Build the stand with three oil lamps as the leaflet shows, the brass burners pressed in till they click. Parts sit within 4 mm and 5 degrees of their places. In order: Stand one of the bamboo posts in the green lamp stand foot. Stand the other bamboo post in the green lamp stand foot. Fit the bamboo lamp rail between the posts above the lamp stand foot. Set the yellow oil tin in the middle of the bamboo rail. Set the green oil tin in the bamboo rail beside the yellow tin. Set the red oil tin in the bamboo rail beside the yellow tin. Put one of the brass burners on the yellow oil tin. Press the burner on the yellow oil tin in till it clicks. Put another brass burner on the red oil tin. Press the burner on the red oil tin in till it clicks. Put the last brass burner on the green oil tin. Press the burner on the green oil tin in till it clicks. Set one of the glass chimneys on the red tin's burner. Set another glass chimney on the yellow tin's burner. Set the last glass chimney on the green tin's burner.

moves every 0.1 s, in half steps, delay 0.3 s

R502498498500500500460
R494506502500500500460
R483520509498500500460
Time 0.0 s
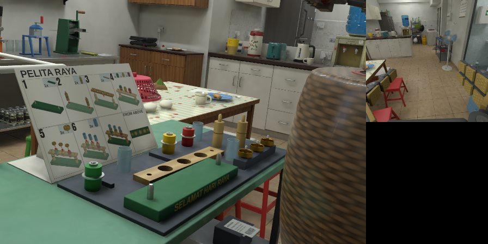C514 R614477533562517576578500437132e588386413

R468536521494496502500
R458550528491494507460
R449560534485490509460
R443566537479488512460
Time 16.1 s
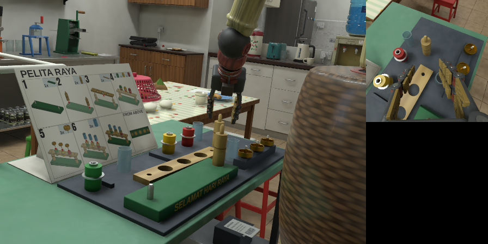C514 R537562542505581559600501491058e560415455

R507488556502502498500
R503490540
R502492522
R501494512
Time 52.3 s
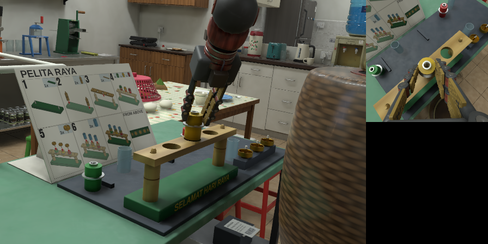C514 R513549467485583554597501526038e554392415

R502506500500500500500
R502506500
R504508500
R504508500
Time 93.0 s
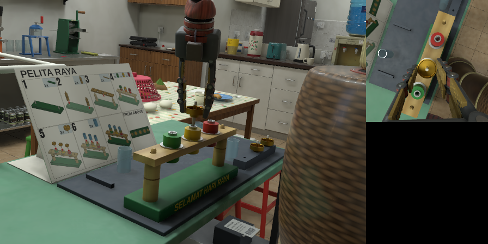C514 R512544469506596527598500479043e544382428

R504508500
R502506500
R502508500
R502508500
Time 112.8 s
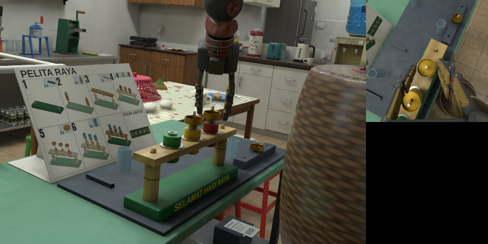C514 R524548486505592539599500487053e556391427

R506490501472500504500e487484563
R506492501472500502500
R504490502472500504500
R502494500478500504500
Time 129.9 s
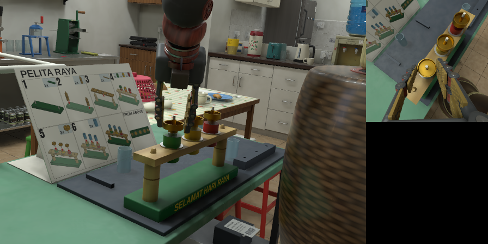C514 R500549451498585552600500504052e539392407

R504494502482500500500
R504490504470500499500
R505488508464500499500
R503490508462500499500
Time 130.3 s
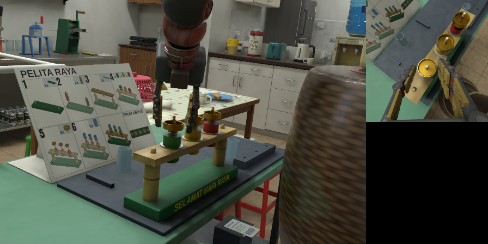C514 R500549450498586550600500504053e540390409

R502490506466500499500
R502490504468500499500
R502490504472500498500
R504494504474500498500
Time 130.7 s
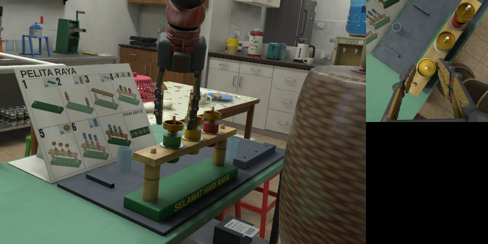C514 R500547452499596526600500504053e536381421

R506494503476500498500
R504494502480500500500
hold
hold
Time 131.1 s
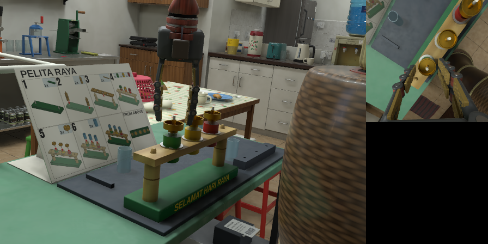C514 R500545453500600506600499504053e531377432

hold
hold
hold
hold
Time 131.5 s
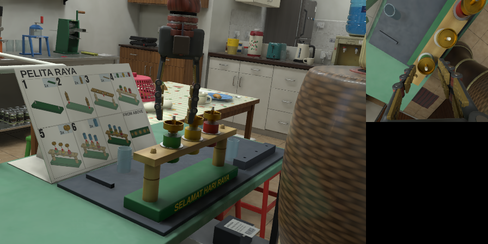C514 R500545453500600500600500504053e531377434

R504496502500500500477
hold
hold
hold
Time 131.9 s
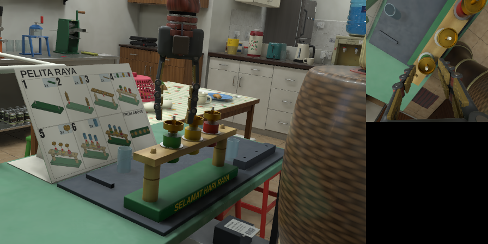C514 R500545453500600500600500504053e531377434

hold
R502498500
hold
hold
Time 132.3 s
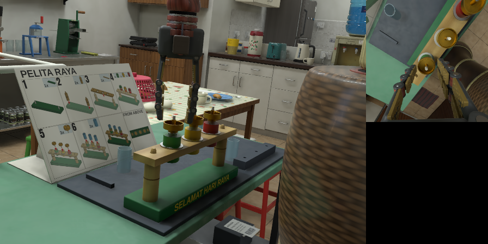C514 R500545453501600500600499504043e531377434

R502498500
R502504500500498502500
R502512500
R506518499
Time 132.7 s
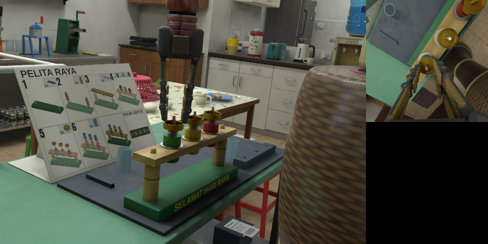C514 R500545453501600500600499504030e531377434

R508522497
R510530495
R512536495
R512538495
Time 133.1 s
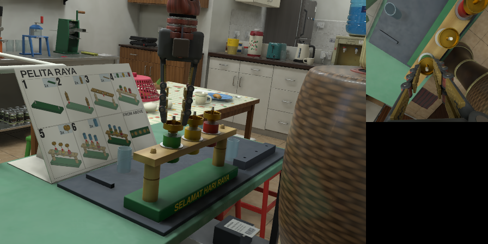C514 R500546453500600500600500505030e530378435

R512540495
hold
R510532495
R506518498
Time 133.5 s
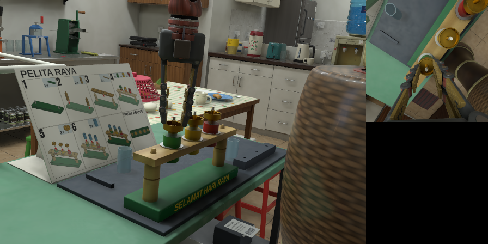C514 R500547453499600501600501505031e530379435

R504498500
R502474500
R502462502
R506468499
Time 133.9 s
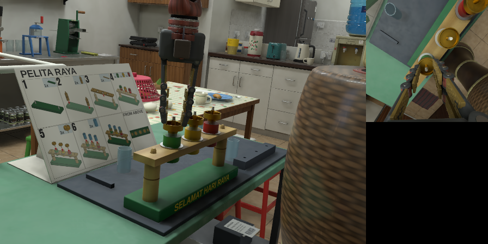C514 R500547453499600500600501505030e530378435

hold
hold
hold
R502494502500500500530
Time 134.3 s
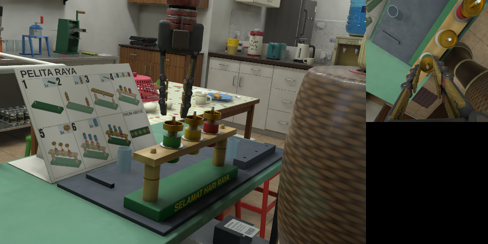C514 R500542453500600500600500505030e534375432

R504478504
R507462507
R508454521
R511460539502500500500
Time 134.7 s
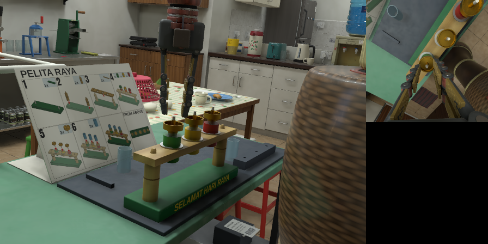C514 R500541453500600500600500505030e535374432

R514474567504500500500
R518490589508502499500
R517506603514502499500
R519520605518502500500
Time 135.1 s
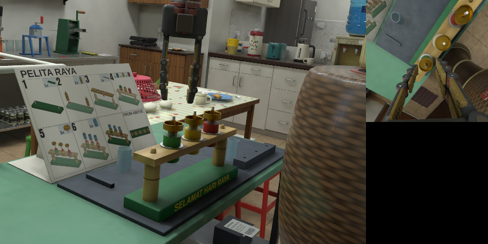C514 R501533459500600501600500505051e541370433

R521528605520502500500
R521530603520504500500
R519528605520504500500
R521528605520502500500
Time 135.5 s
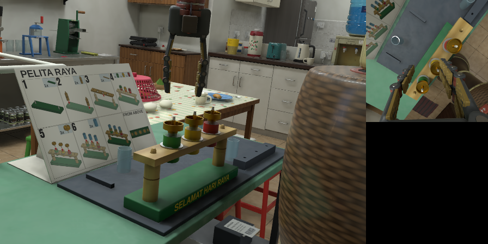C514 R505536481500599510600500503060e542374442

R519528605522502500500
R519530605522504500500
R519530605520504500500
R519528605520502500500
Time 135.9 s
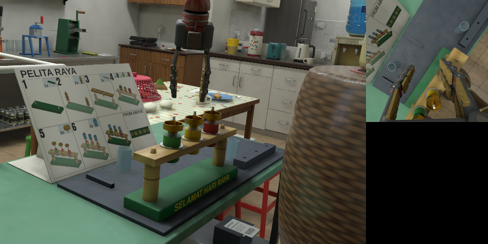C514 R509542503500597523600500501060e542382453

R517528603522502500500
R517528603522502500500
R519528603520504500500
R517528603520504500500
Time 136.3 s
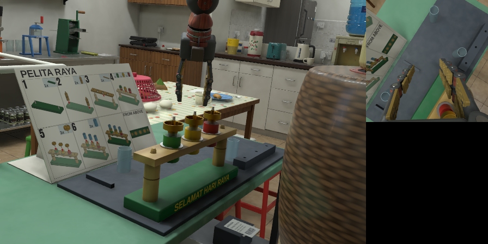C514 R513549526501593536600499499060e543394462

R517530601522502500500
R519530601522502500500
R517530601518502500500
R516532597516502501500
